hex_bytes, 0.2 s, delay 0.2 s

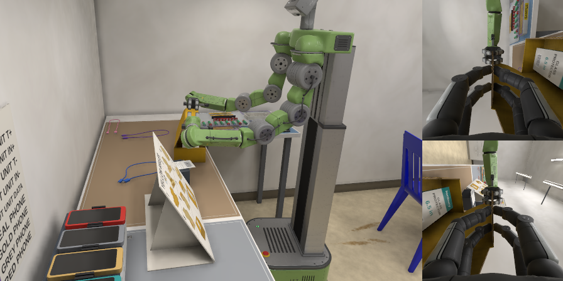R -83 454 1640, 5 0 -100, 8 -100 1, 0, tips 19 -6 145, 18 6 146, -18 6 146, -18 -6 146. L -75 454 1477, -5 0 100, -7 100 0, 0, tips 18 6 146, 18 -7 146, -18 -7 146, -18 6 145. Base. Camera 1464, 1 35 93, 100 -3 0

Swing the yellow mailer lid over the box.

7CB8578078097E69B9FFF8008008008008008008008008008008008007D67A8800806803656FFC8008008008008008008008008007F380F80A800800800
